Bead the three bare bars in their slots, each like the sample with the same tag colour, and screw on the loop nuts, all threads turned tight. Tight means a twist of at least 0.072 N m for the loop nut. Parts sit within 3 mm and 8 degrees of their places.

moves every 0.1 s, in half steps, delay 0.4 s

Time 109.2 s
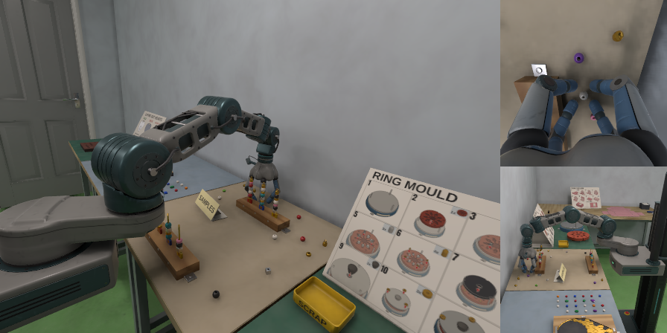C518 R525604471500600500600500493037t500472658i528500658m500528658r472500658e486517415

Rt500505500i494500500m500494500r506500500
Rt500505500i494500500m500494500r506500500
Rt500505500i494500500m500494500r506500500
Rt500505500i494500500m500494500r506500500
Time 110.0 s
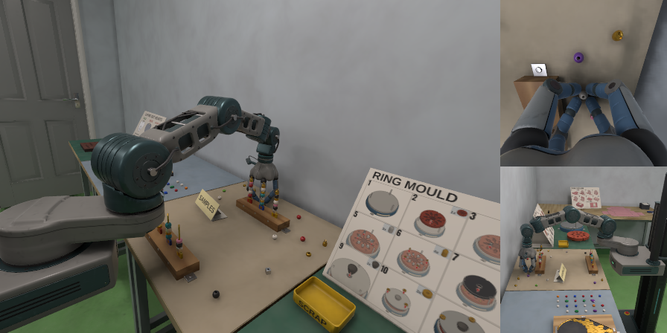C518 R525604471500600500600500493017t500482658i518500658m500518658r482500658e486517415

Rr508500495
Rr507500496
hold
hold
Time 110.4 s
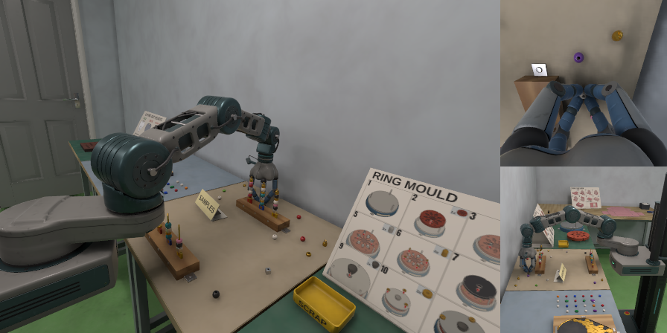C518 R525604471500600500600500493012t500485658i515500659m500516659r484500659e486517415

R500480500
R500454498
R498422496500496500500
R494402492500490500500
R491394484500482500500e487452473
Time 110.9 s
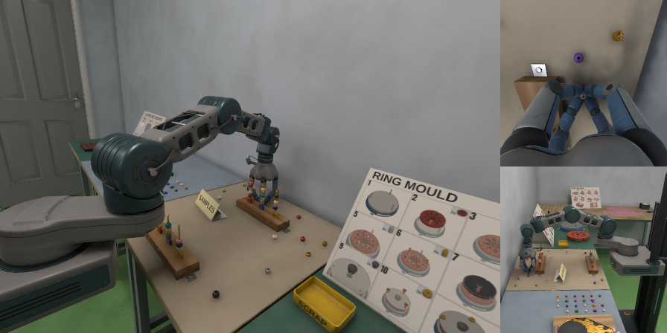C518 R525604471500600500600500493011t500485657i515500658m500515658r485500658e486517415

R485394473500472500500e486450465
R476402459500466500500e482446453
R466414448498462500500
R461442434498460502500
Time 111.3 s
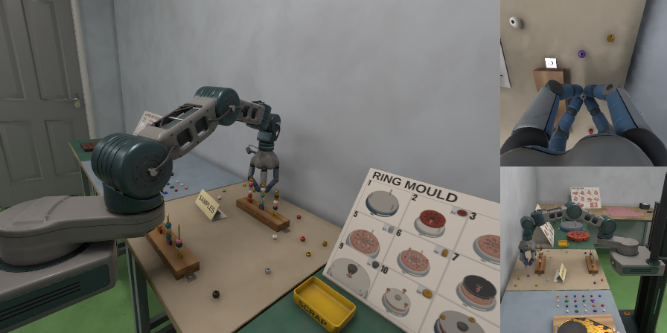C518 R524590471500600500600500496011t500485657i515500658m500515658r485500658e484510412

R456470424498458502500
R448490413498458502500
R442498407500460502500
R440500403500460502500
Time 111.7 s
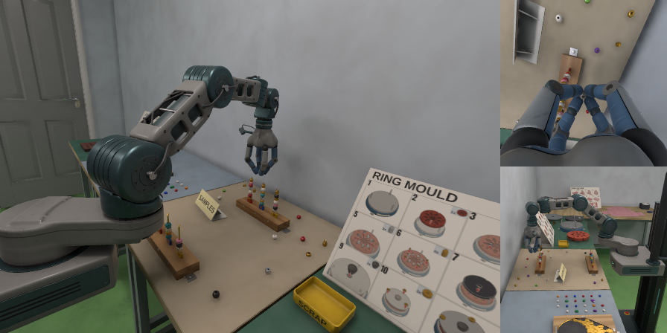C518 R520569463501600501598499519011t500485657i515500658m500515658r485500658e480498402

R441502401498460502500
R441502401498460502500
R440502403498458502500
R441504401498458502500
